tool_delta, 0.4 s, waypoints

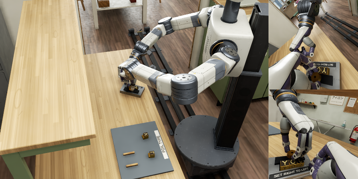R -48 977 1162, -7 81 -58, -80 -39 -45, 0, tips 21 44 80, 17 51 125, 6 43 74, -10 40 66, -23 38 60. L -18 957 1102, 0 100 -1, 27 -1 -96, 20, tips 16 -27 124, 24 -62 126, 6 -62 126, -10 -43 56, -22 -42 51. Base. Camera 1004, 0 66 75, 100 0 0

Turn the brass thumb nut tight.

R496497505501500501500t500500500i499500499m500500500r500500500l500500501 L500501502500500586485t501485496i499508497m500509496r500500500l500500500 B500500500
